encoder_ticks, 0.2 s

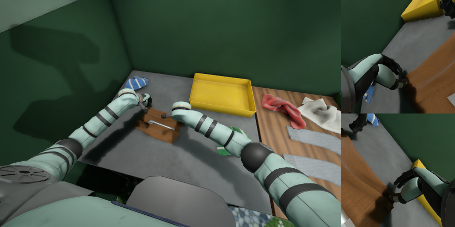R joints 56 5 -59 74 32 -89 94, 523 83 815, 9 1 -100, 99 9 9, 24, tips 12 21 104, 18 57 105, 4 58 105. L joints 23 40 -20 97 46 -70 44, 539 278 815, 9 -1 -100, -99 10 -9, 24, tips 13 -21 104, 18 -57 105, 3 -58 106. Torso joints 265. Base. Head 14 49. Camera 121 21 1382, 56 16 -81, 25 -97 -2
2681,2107,1373,2889,2416,1041,3119,24,12,21,104,18,57,105,4,58,105,2314,2501,1818,3157,2575,1255,2551,24,13,-21,104,18,-57,105,3,-58,106,265,0,0,2048,2211,2601

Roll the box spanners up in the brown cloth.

2678,2111,1389,2917,2435,1009,3118,24,12,20,104,17,58,105,4,58,105,2312,2510,1823,3186,2594,1216,2570,24,13,-20,104,18,-58,105,4,-57,106,265,0,0,2048,2210,2601
